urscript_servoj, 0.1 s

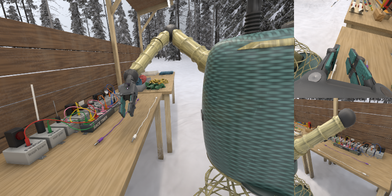R joints 138 40 38 129 3 -27 96, 532 8 142, -13 79 -59, 99 9 -10, 30. Torso joints 494. Base. Camera 251 590 368, 28 -92 -26, -96 -26 -9
servoj([2.4038, 0.6969, 0.6675, 2.2543, 0.0518, -0.4743, 1.6672])
rq_move(188)
set_torso([0.494])
set_base([0.000, 0.000, 0.0000])

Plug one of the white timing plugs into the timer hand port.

servoj([2.2733, 0.8120, 0.7111, 2.3452, 0.0307, -0.3157, 1.5377])
set_base([0.000, 0.000, -0.0004])
